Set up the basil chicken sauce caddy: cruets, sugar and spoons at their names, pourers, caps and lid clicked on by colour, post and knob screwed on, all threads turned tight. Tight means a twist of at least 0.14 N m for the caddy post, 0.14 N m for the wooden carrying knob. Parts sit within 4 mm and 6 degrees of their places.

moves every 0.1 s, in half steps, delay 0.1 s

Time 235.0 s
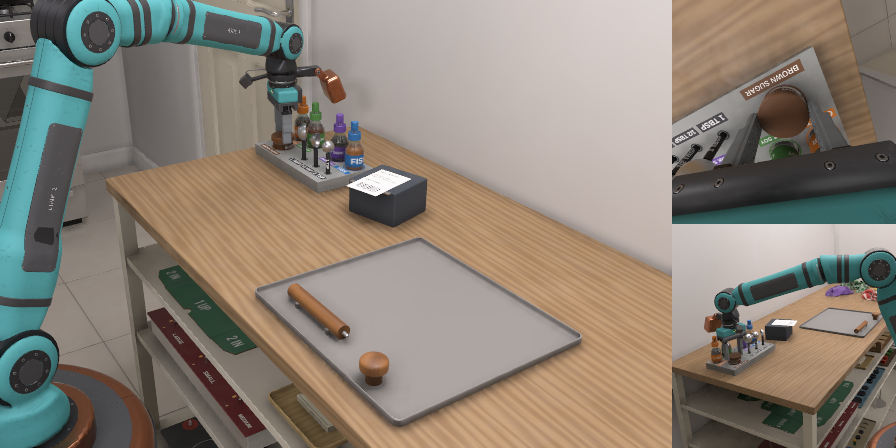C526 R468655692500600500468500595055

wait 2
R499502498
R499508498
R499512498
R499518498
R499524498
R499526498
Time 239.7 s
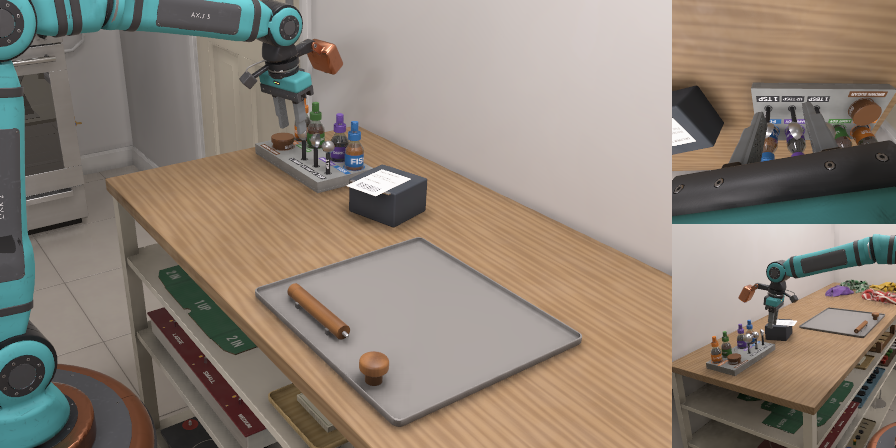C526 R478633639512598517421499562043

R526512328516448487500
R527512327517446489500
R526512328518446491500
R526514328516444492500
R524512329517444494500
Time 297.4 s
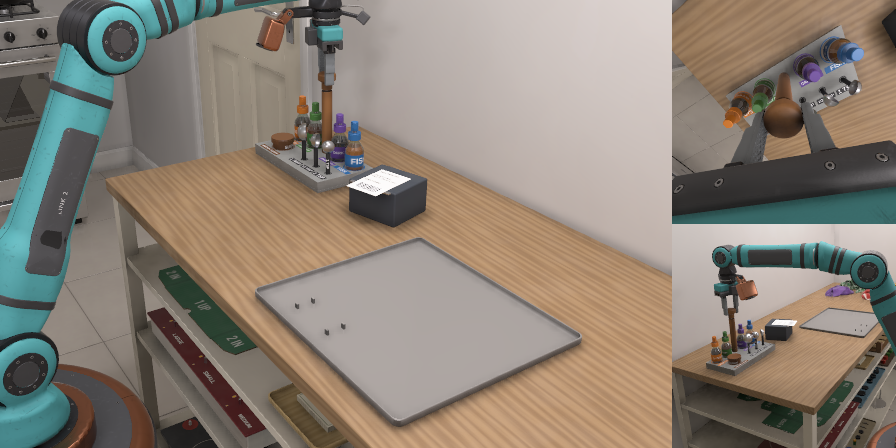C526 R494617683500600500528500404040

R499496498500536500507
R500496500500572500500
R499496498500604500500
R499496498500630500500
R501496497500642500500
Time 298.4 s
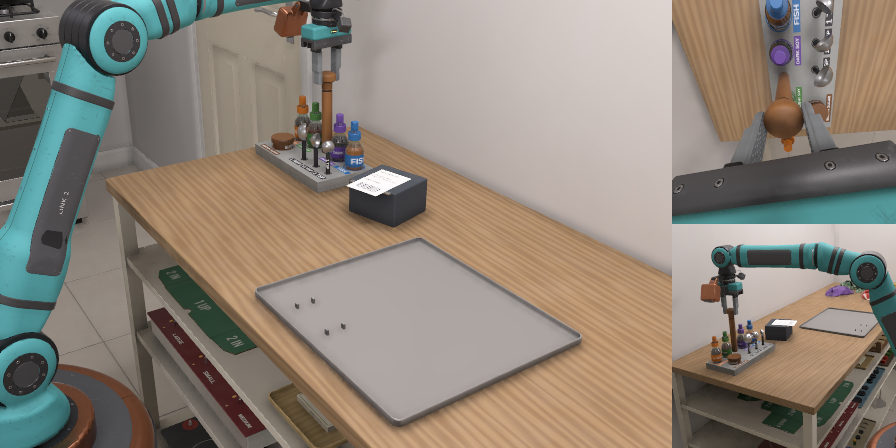C526 R494617684500600500414500450040

R498496496500650500500
R498496496500650500500
R497496495500650500500
R497496495500650500500
R497496495500650500500
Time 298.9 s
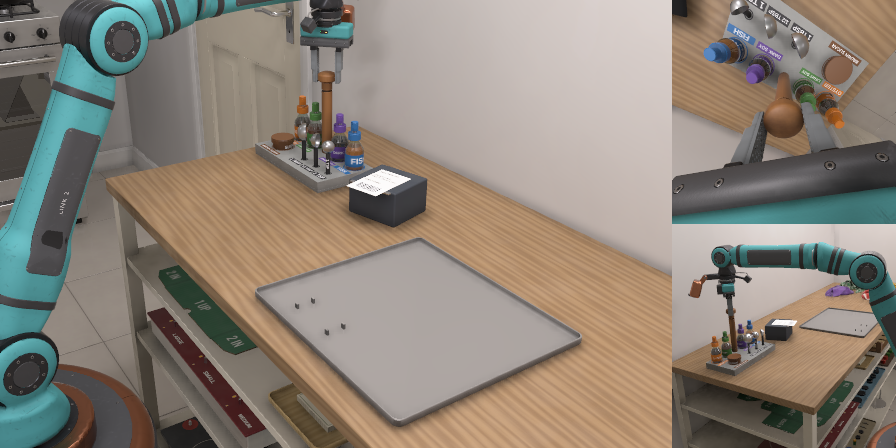C526 R494617684500600500410500543040

R497496495500650500500
R496496496500650500500
R496496496500650500500
R496496497500650500500
R496496497500650500500
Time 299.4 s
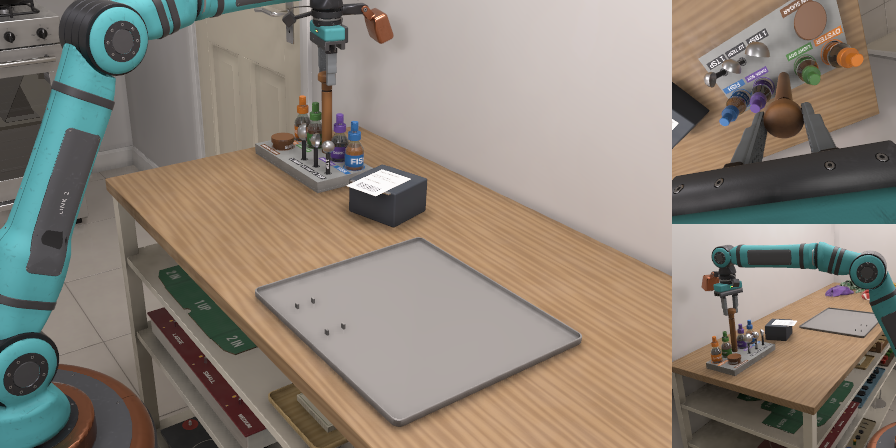C526 R495617683500600500486500599040

R496496497500650500500
R496496497500650500500
R496496497501650502500
R496496497501650502500
R497494499500650500500
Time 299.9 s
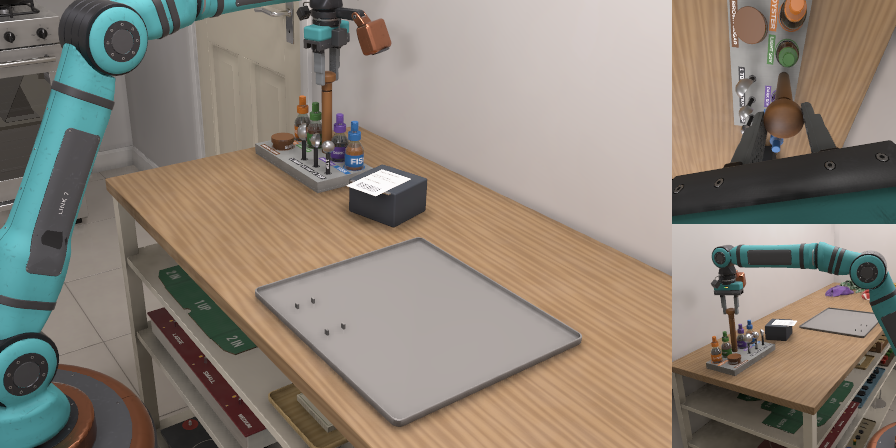C526 R494617683500600500574500567040

R497494499500650500500
R497494499500644500500
R497494499502622499500
R497494499502588499500
R497494499502540499500
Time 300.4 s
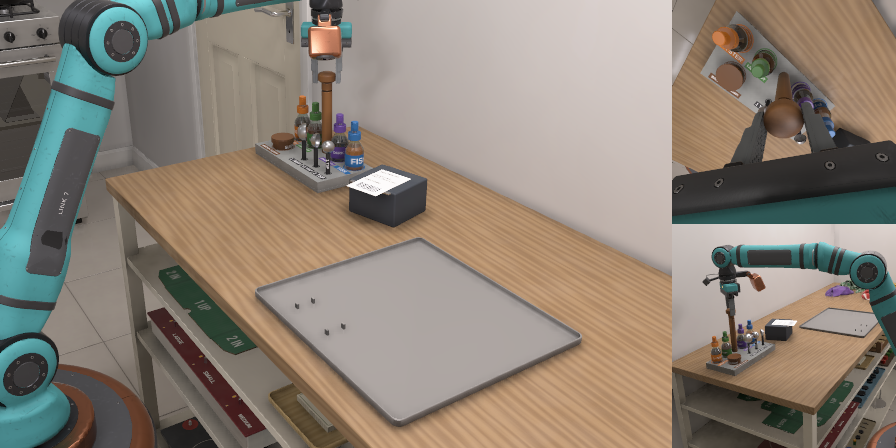C526 R494618683500600500598500482040

R499494498500494500510
R499494498500442500500
R499494498500398500500
R499498498500370500500
R499500498500356500500
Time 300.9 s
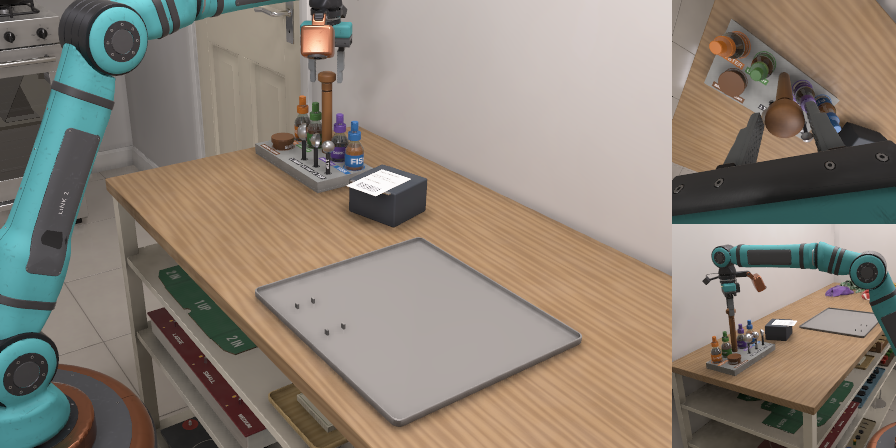C526 R494617683500600500600500501050

R499500498500352500500
R499498498500352500500
R499496498502352499500
R498496496502352499500
R498496496502350499500
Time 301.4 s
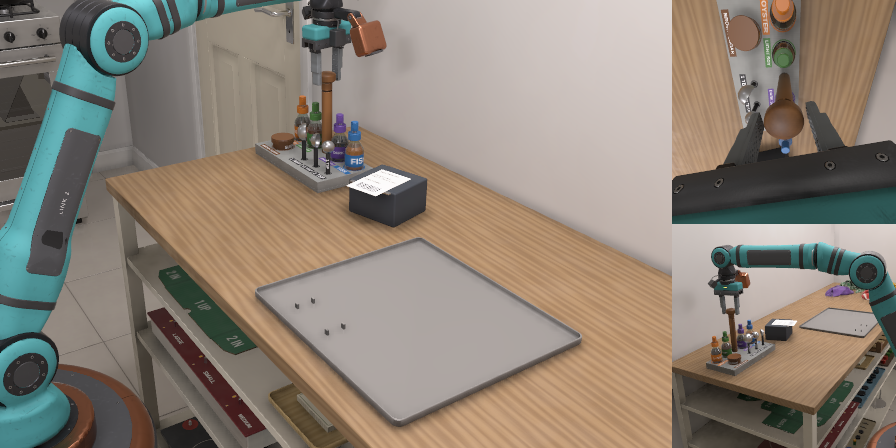C526 R494617683500600500556500583050

R498496496500350500500
R499496498500350500500
R499498498500352500500
R499498498502352499500
R498498496502352499500
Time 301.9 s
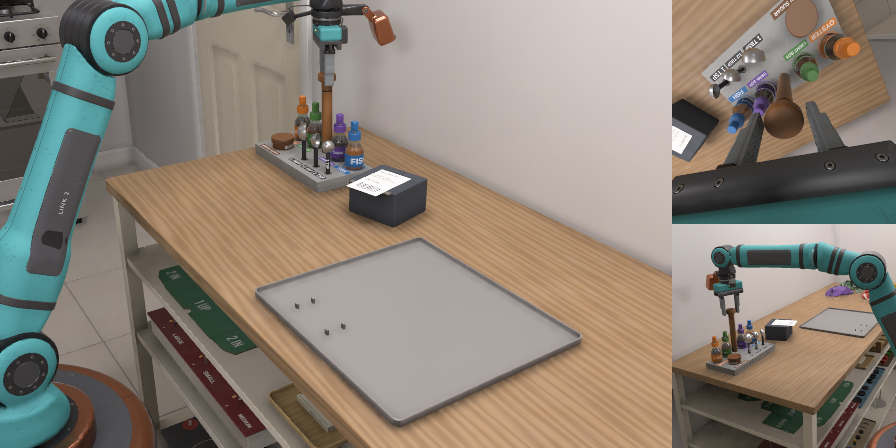C526 R494617683500600499463501593050

R498496496500350500500
R498496496500350500500
R499496498500350500500
R499496498501350502500
R499496498501352502500
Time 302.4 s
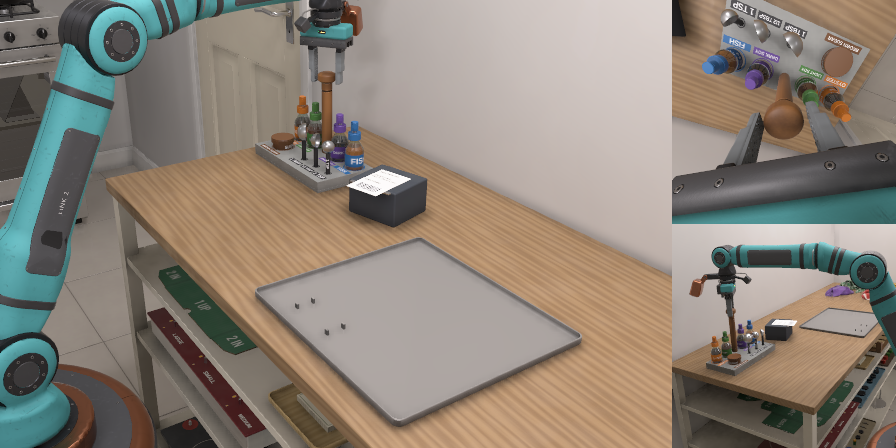C526 R494618683501600500402501521050

R499496498500352500500
R498498496500352500500
R498498496500350500500
R498496496500350500500
R499496498500350500500
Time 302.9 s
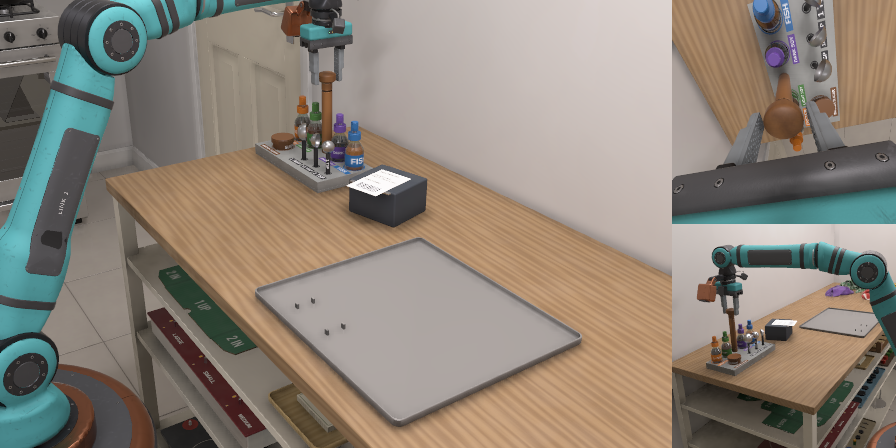C526 R494618683500600500428500431050

R499496498500352500500
R499496498498356501500
R499498498498378501500
R499498498498408501500
R499498498500444500500
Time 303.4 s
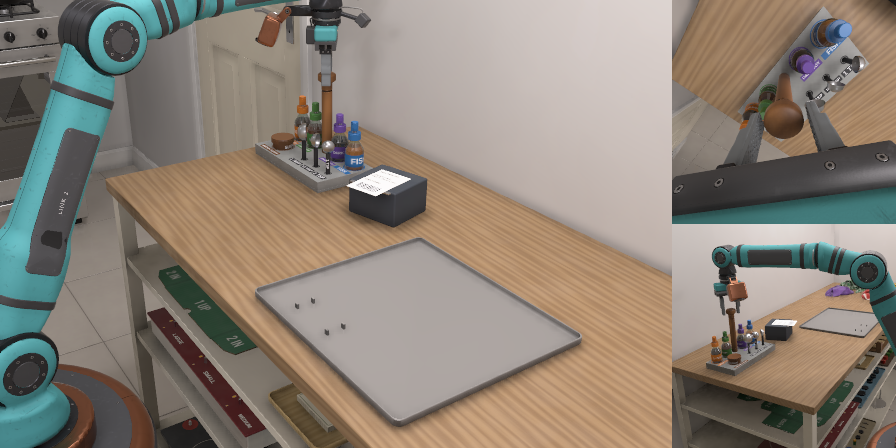C526 R494617683500600500511500401050

R498496496
hold
hold
hold
hold
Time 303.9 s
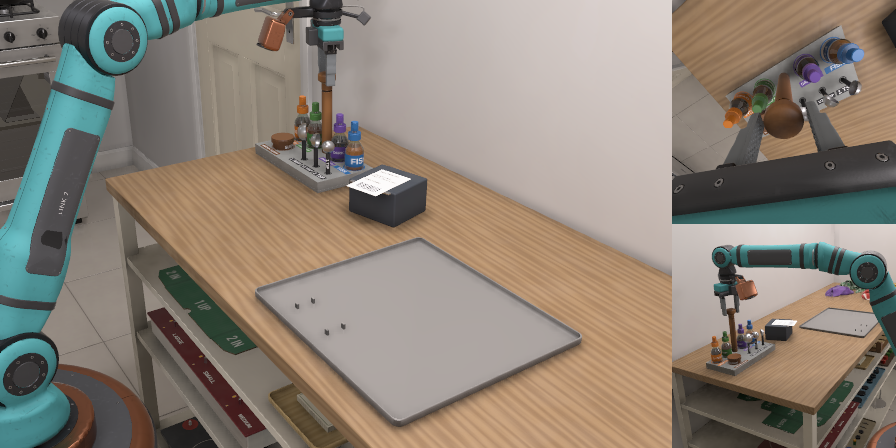C526 R494617683500600500528500404050

R499498498500516500500
R499496498500536500486
R499496498500572500500
R499496498500604500500
R498496496500630500500
R498496496500642500500
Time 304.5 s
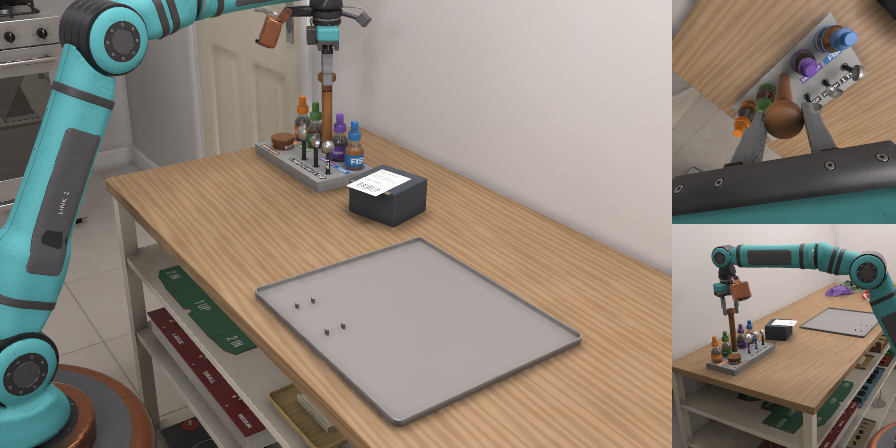C526 R494617683500600500492500400041

R498496496500648500500
R498496496500648500500
R498496496500650500500
R498496496500650500500
R498496496500650500500
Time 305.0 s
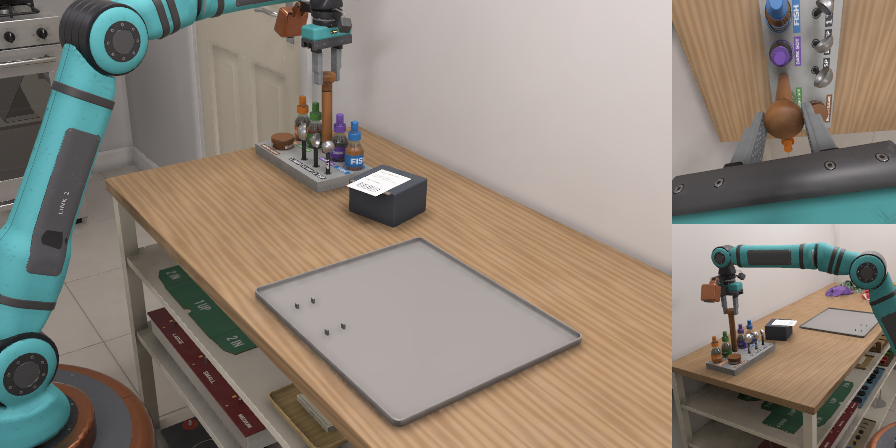C526 R494618683500600500413500450041

R498496496500648500500
R498496496500648500500
R498496496500648500500
R496496497500650500500
R496496497500650500500
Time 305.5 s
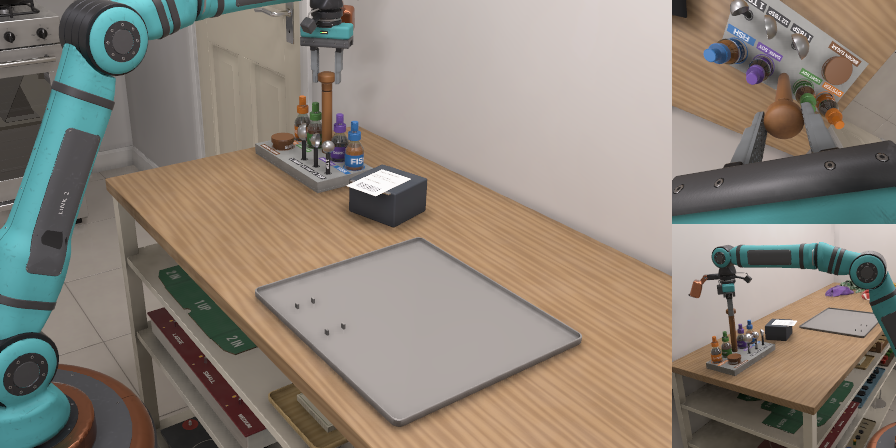C526 R494618683500600500410500543041

R496496497500650500500
R499496498500650500500
R498496496500650500500
R498496496500650500500
R498496496500648500500
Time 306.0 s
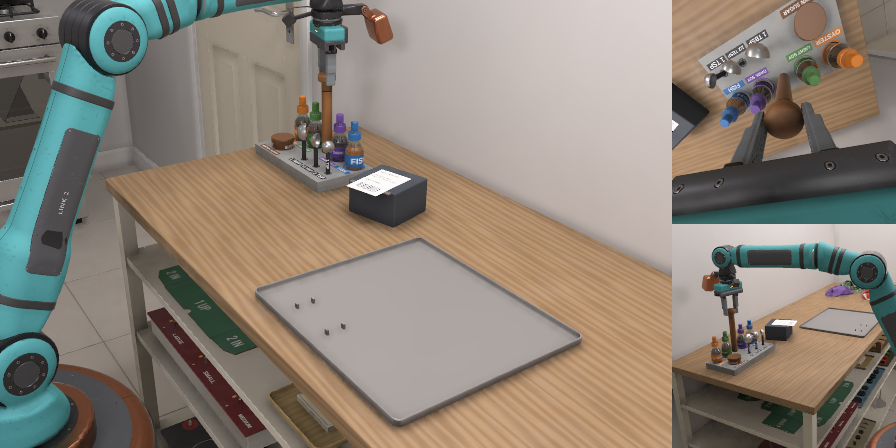C526 R494618683500600500486500599041

R499496498500648500500
R497496499500648500500
R497496499500650500500
R497496499500650500500
R499496498500650500500
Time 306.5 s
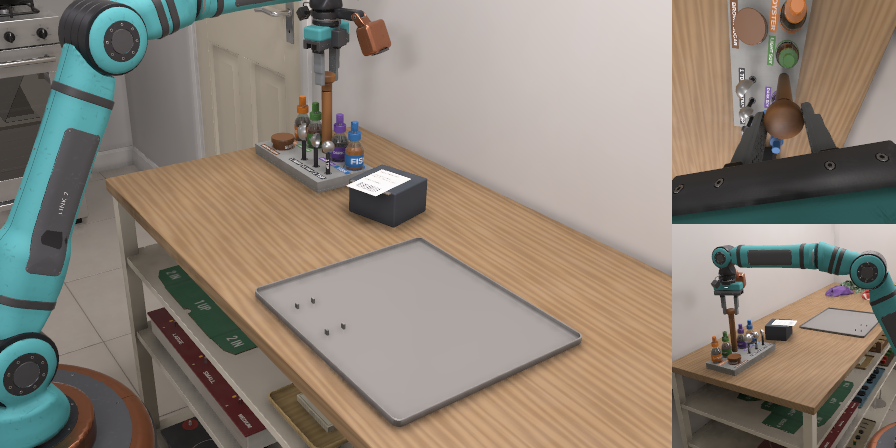C526 R494618683500600500574500567041

R498496496500650500500
R498496496500644500500
R498496496500622500500
R499496498500588500500
R499496498500540500500
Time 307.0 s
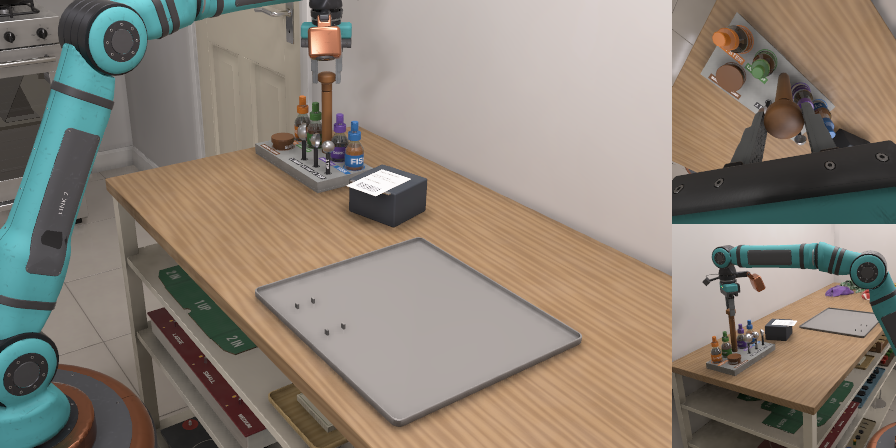C526 R494618683500600500598500482041

R499496498500494500510
R499496498500442500500
R498496496500400500500
R498498496500370500500
R498498496500358500500
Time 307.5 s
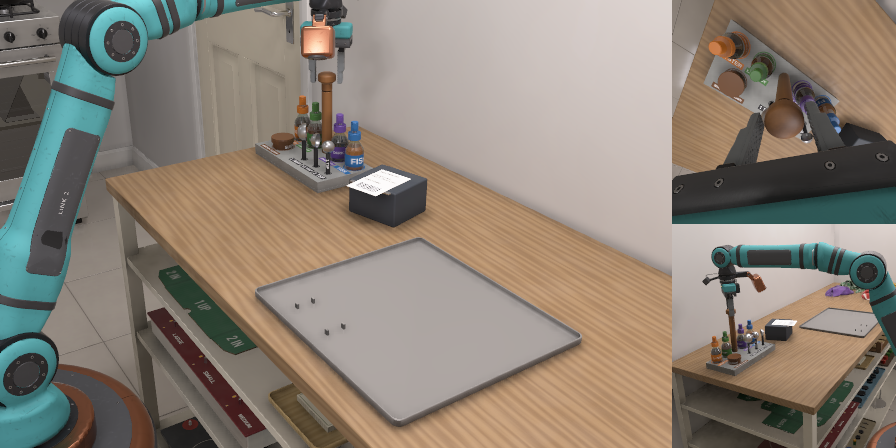C526 R494618683500600500600500501051

R499498498500352500500
R499498498500352500500
R499498498500350500500
R498496496502350499500
R498496496502350499500
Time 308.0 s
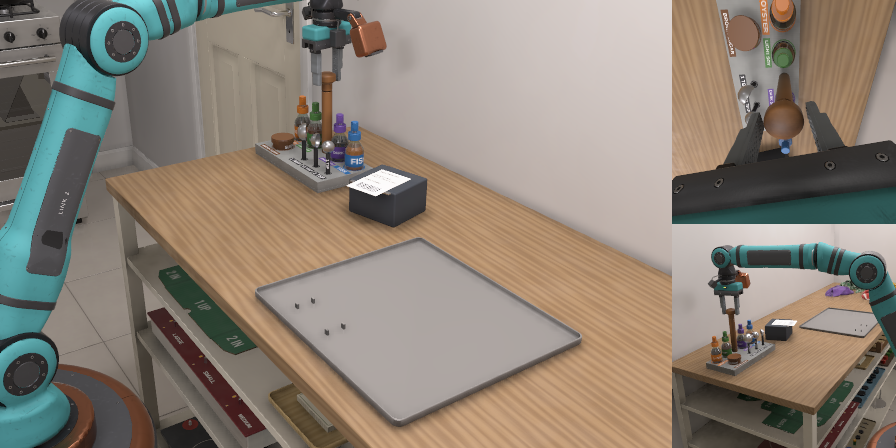C526 R494618683500600499556501583051

R498496496502352499500
R499496498500352500500
R499496498500352500500
R499496498500350500500
R498496496502350499500
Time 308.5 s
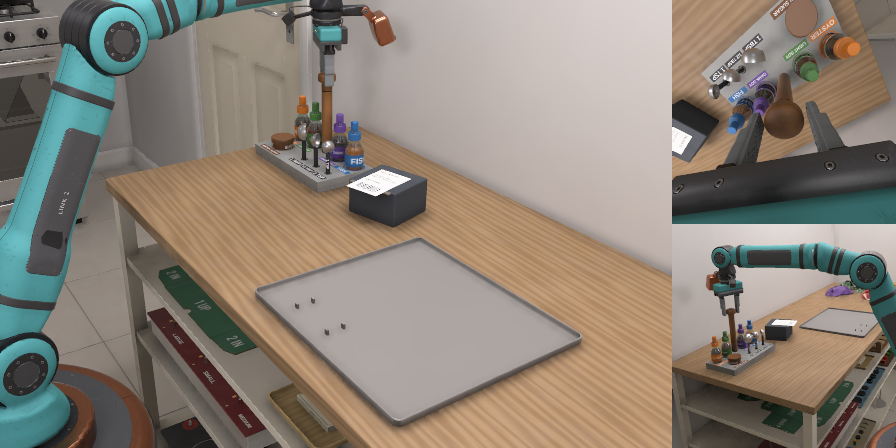C526 R494618683500600499463501593051

R498496496502350499500
R498498496500352500500
R499498498500352500500
R499498498500352500500
R499496498501350502500
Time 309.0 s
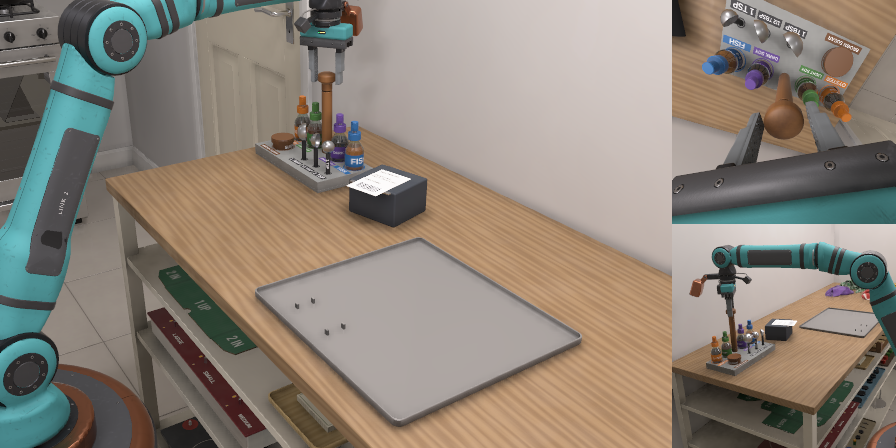C526 R494618683501600500402501522051

R498496496501350502500
R498496496500350500500
R499496498500350500500
R499496498500352500500
R499496498498352501500
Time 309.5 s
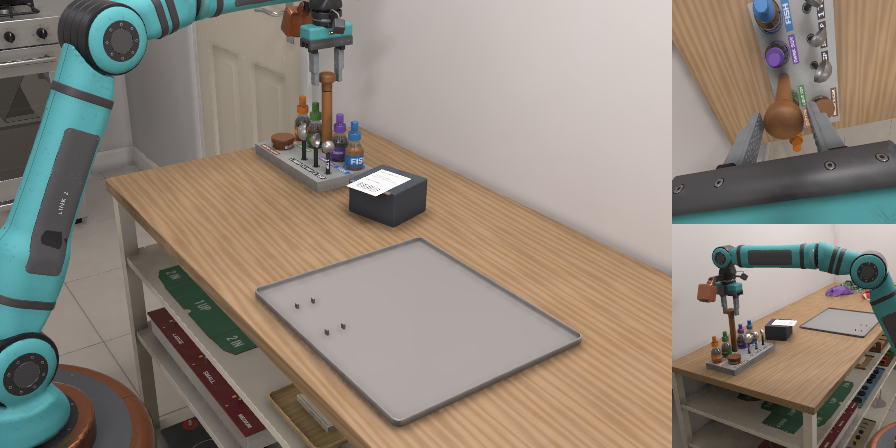C526 R494618683500600500428501431051

R499498498498352501500
R499498498500356500500
R499498498500378500500
R498496496500408500500
R498496496500444500500
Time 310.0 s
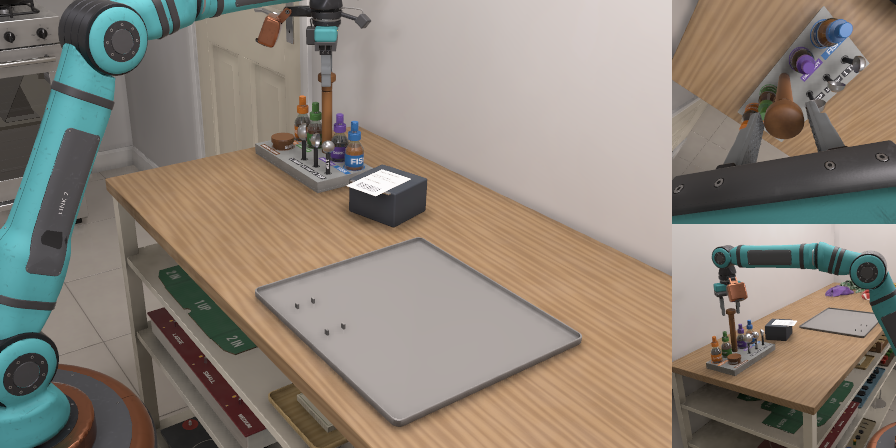C526 R494618683500600500510500401051

hold
hold
hold
hold
hold
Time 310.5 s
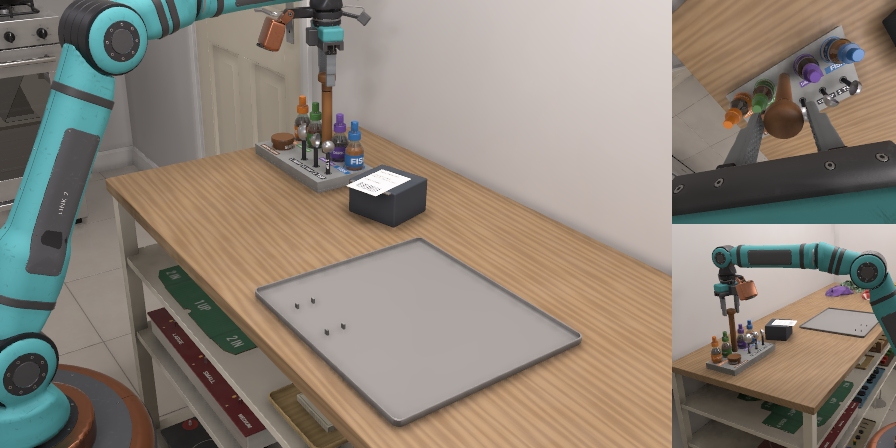C526 R494618683500600500528500404051

R499496498500516500500
R499496498500536500486
R499496498500572500500
R498498496500604500500
R498498496500630500500
R498498496500642500500
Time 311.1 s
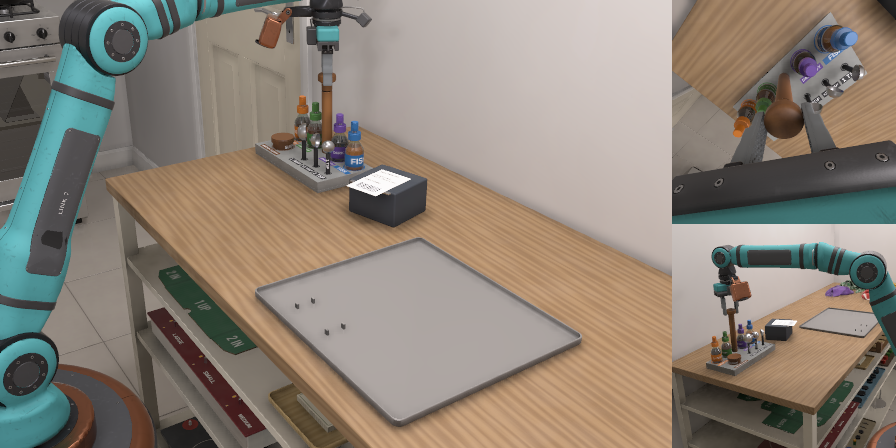C526 R494618683500600500491500400040

R498498496500648500500
R499498498500648500500
R498498496500648500500
R498498496500648500500
R498498496500650500500
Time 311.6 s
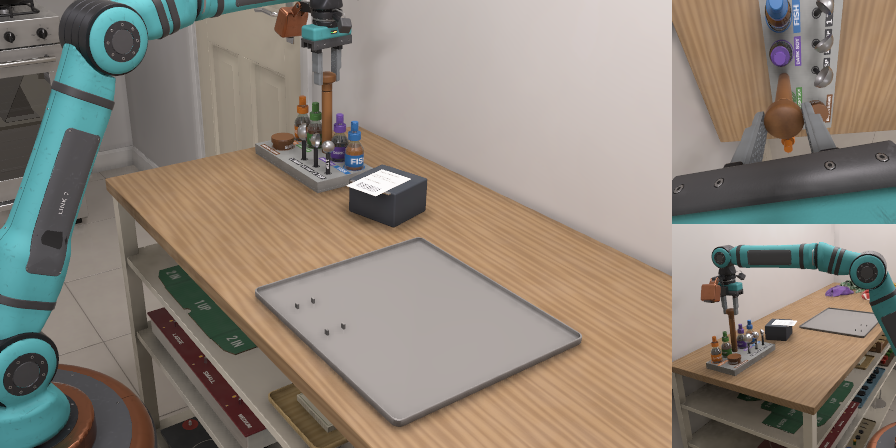C526 R494618683500600500414500450040

R498496496500650500500
R499496498500650500500
R496496497500650500500
R496496497500650500500
R496496497500648500500
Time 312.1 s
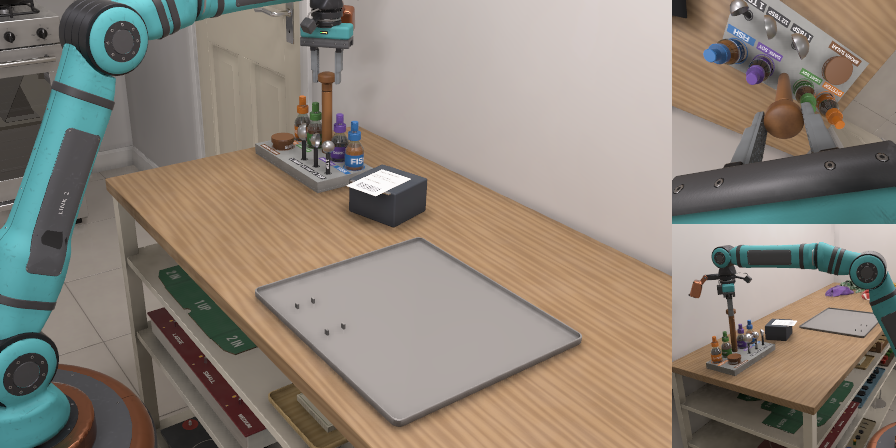C526 R494618683500600500410500544040

R499496498500648500500
R499496498500648500500
R499496498500650500500
R498496496500650500500
R498496496500650500500
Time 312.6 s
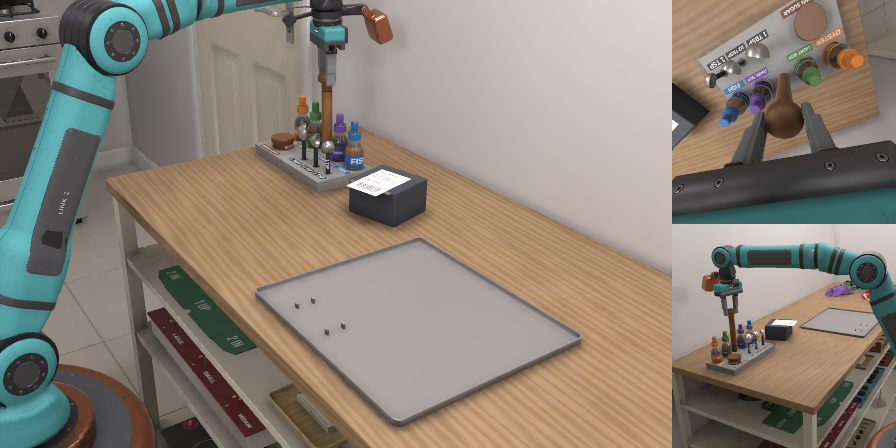C526 R494618683500600500486500599040

R498496496500650500500
R499496498500650500500
R499496498500648500500
R497496499500648500500
R497496499500648500500
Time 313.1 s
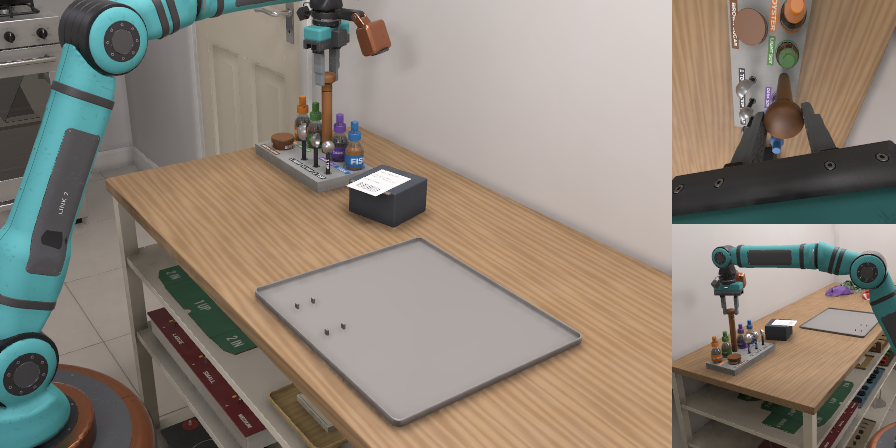C526 R494618683500600500574500567040

R499496498500650500500
R498496496500646500500
R498496496500622500500
R498496496500590500500
R499496498500540500500
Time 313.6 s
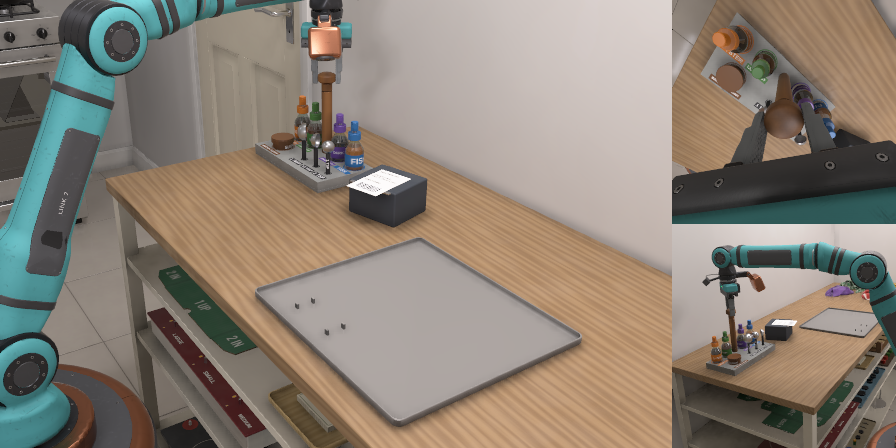C526 R494618683500600500598500482040

R499496498500494500510
R499496498500440500500
R498496496500398500500
R498498496500370500500
R498498496500358500500
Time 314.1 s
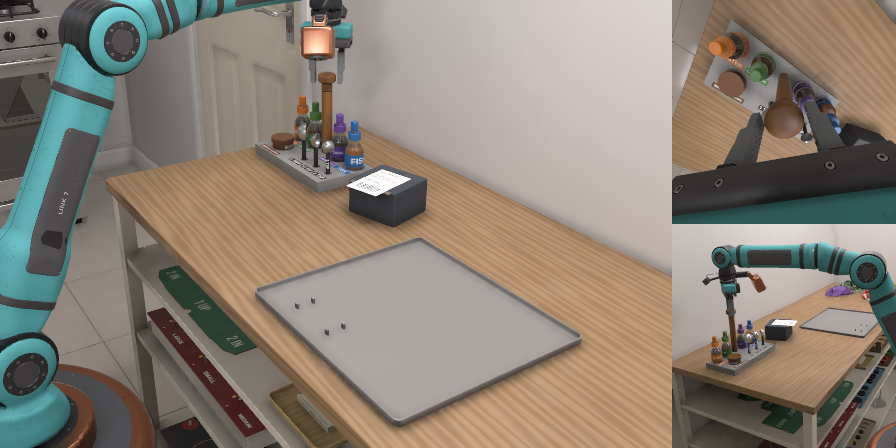C526 R494618683500600500600500501050

R499498498500354500500
R499498498500352500500
R499498498502352499500
R498498496502350499500
R498496496502350499500
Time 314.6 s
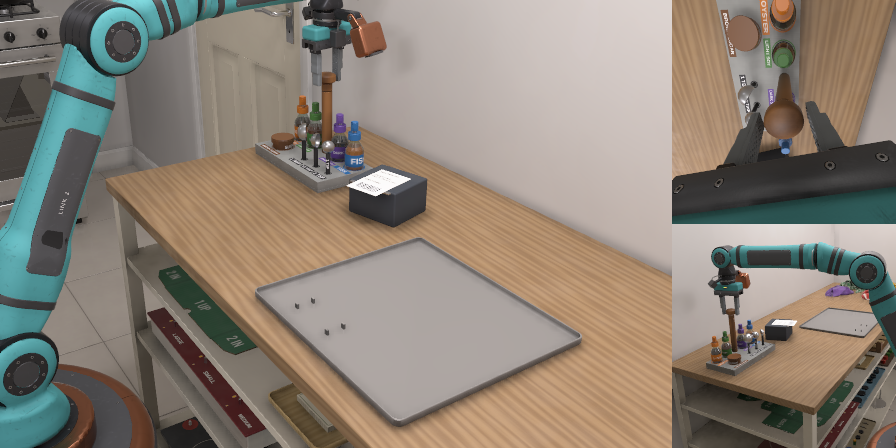C526 R494618683500600500557500582050

R498496496502350499500
R499496498500352500500
R499496498500352500500
R499496498500352500500
R499498498502350499500
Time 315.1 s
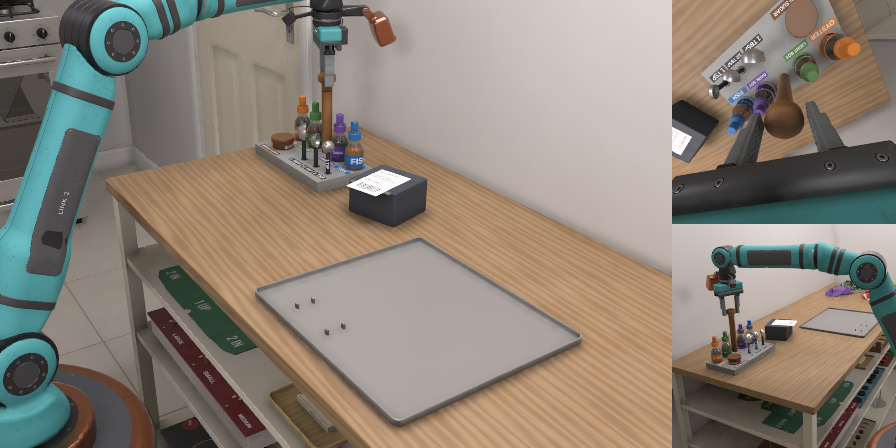C526 R494618683500600499463500593050

R498498496502350499500
R498496496502350499500
R498496496500350500500
R499496498500352500500
R499498498500352500500
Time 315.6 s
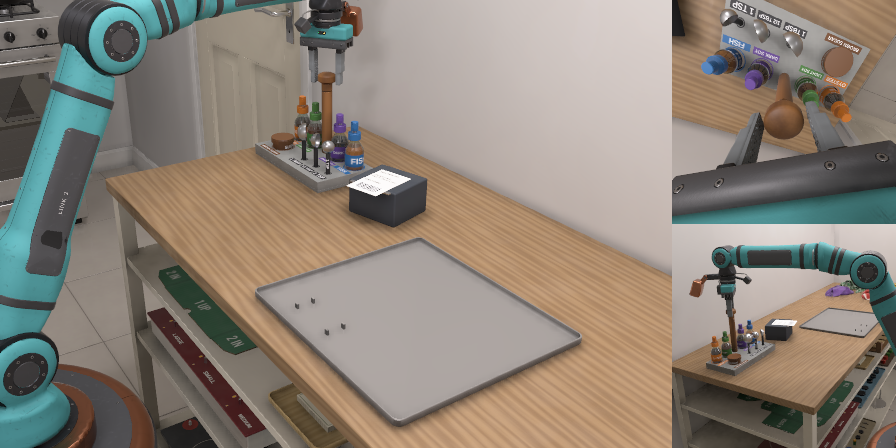C526 R494618683500600500402501521050

R499496498500352500500
R498496496500350500500
R498496496500350500500
R499496498498350501500
R499498498498350501500
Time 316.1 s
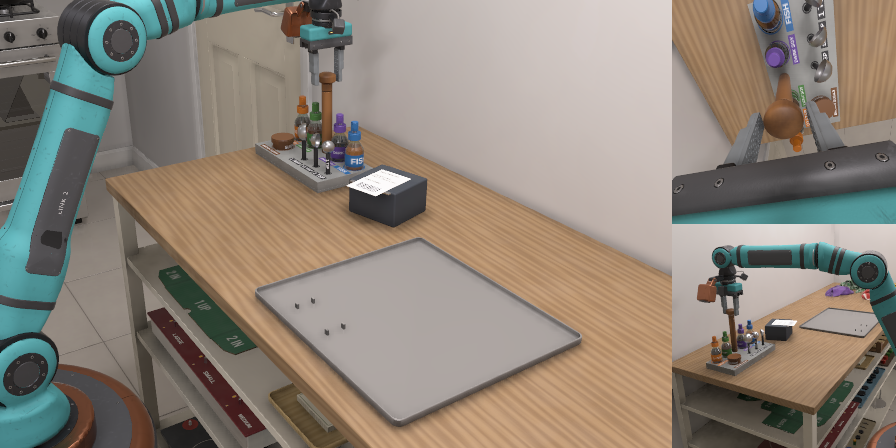C526 R494618683501600500428501431050

R499498498498352501500
R499498498500356500500
R498496496500380500500
R498496496500408500500
R499496498498444501500
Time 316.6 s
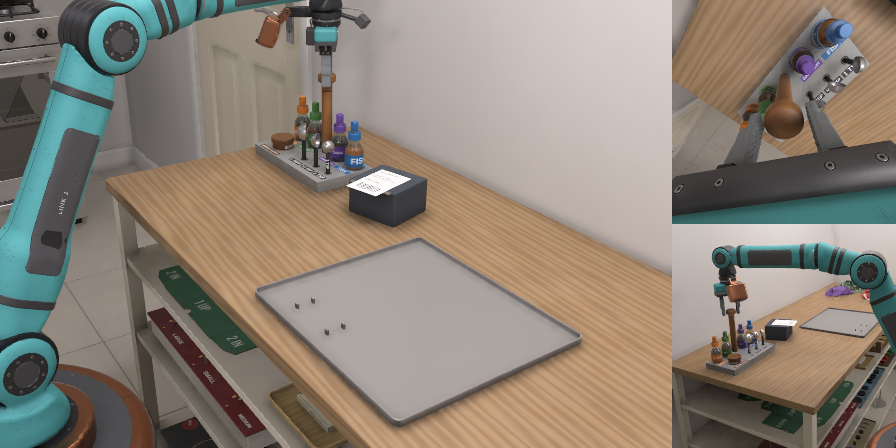C526 R494618683500600500510500401050

hold
hold
R498498496500496500500
hold
R498496496
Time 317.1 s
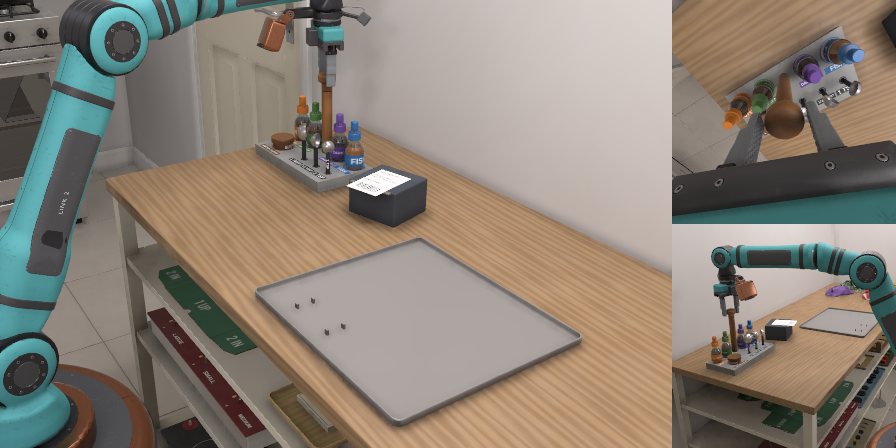C526 R494618683500600500528500404050

hold
R499496498500504500500
R497496499500516500500
R497498499500536500486
R498498496500570500500
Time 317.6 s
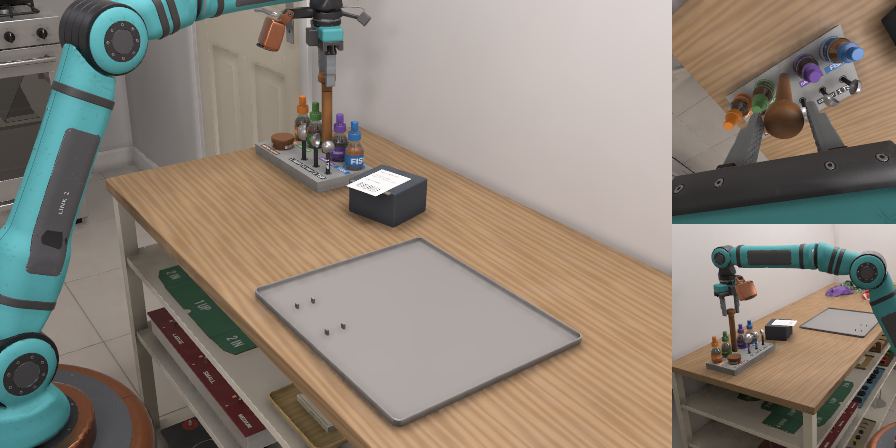C526 R494618683500600500522500403045

R498498496500604500500
R498498496500630500500
R499498498500642500500
R499498498500648500500
R498498496500650500500
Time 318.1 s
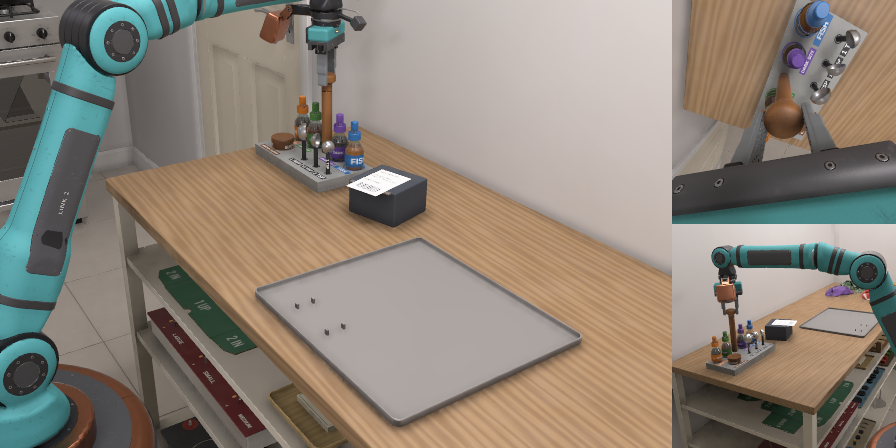C526 R494618683500600500447500415040

R498496496502650499500
R498496496502650499500
R498496496500648500500
R498496496500648500500
R498496496500648500500
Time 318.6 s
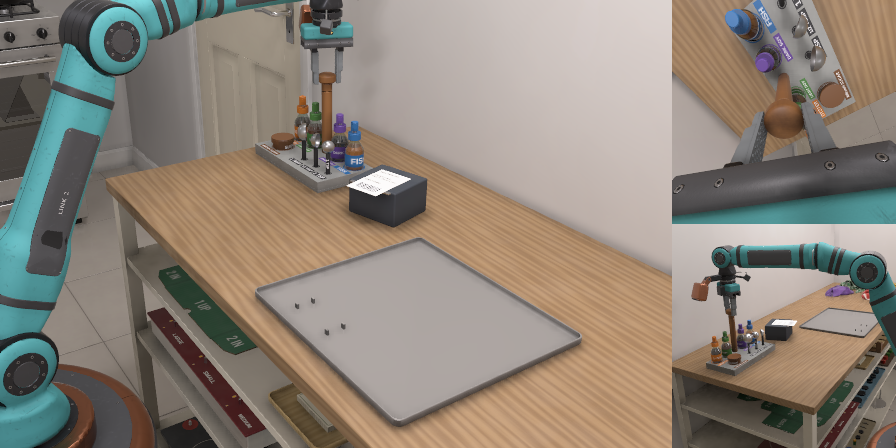C526 R494618683500600500400500496040

R498496496500650500500
R498496496500650500500
R498496496500650500500
R496496497500650500500
R496496497500650500500
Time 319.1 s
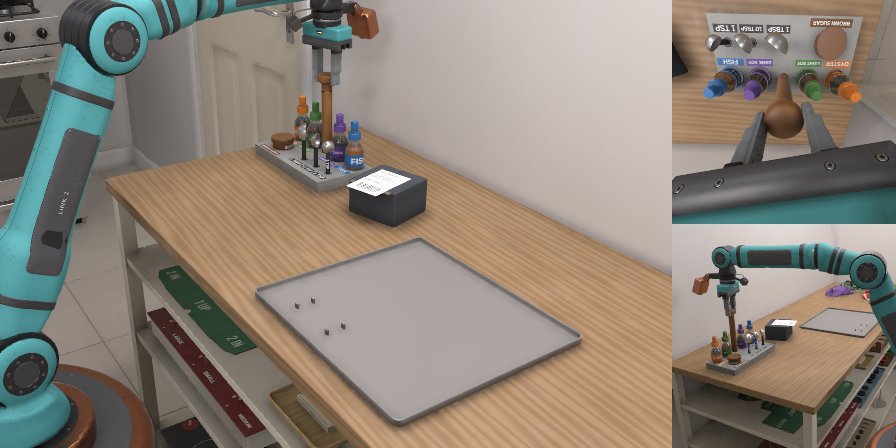C526 R494618683500600500441500581040

R496496497500650500500
R498496496500648500500
R498496496500648500500
R499496498500648500500
R497496499500650500500
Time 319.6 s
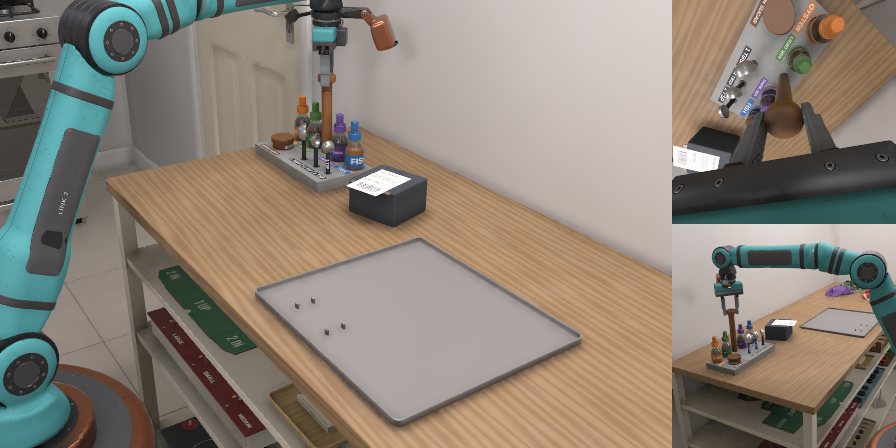C526 R494618683500600500534500594040

R497496499500650500500
R497496499500650500500
R499496498500650500500
R499496498500648500500
R498496496500644500500
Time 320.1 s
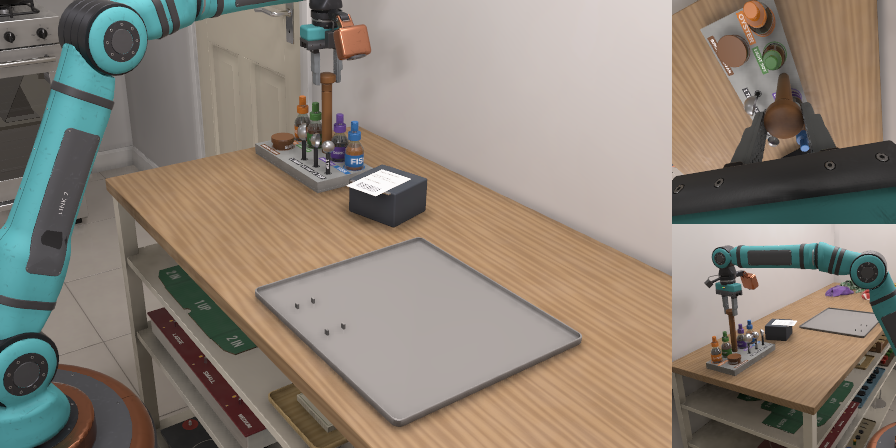C526 R494618683500600500597500524040

R498496496500622500500
R499496498500590500500
R499496498500540500500
R499496498500494500510
R499496498500440500500
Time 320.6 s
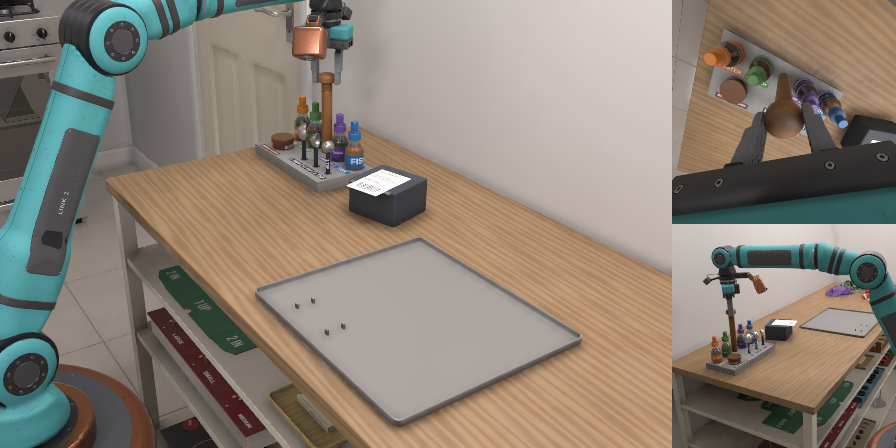C526 R494618683500600500596500472044

R498496496500400500500
R498498496500370500500
R498498496500358500500
R499498498500352500500
R499498498500352500500
